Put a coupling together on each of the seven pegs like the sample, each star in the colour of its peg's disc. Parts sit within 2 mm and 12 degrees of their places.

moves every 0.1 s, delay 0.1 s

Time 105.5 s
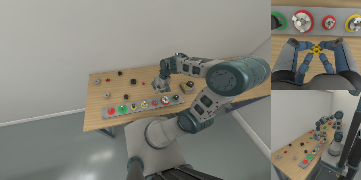C556 R543650348500600501415500553034t500475657i528500657m500528657r474500657e568547292 E488556

R455500461e498500492
R460500465e496500496
R467500471
R476504481499500501500
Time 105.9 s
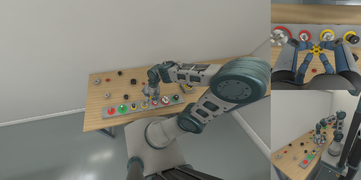C556 R525650332501600501416501554034t500475657i528500657m500528657r474500657e567546288 E488556

R485507488
R493505494
hold
hold
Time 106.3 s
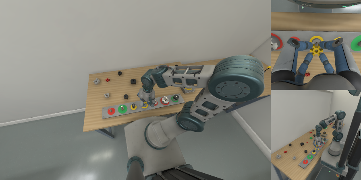C556 R518652326501600500416500554034t500475657i528500657m500528657r474500657e565547290 E488556

hold
R500503500
R500507500
R500511500
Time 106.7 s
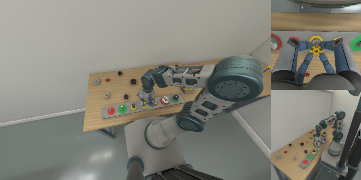C556 R517652326500600500416500554034t500475657i528500657m500528657r474500657e565547290 E488556

R500513500
R500512500i486500494
R500510500
R500508500
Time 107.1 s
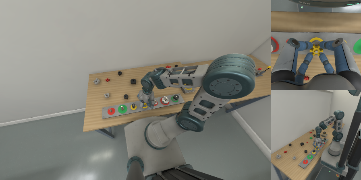C556 R517657326500600500416500554034t500475657i527500657m500528657r474500657e562547292 E488556

R500508500
R500506500
hold
R500501500
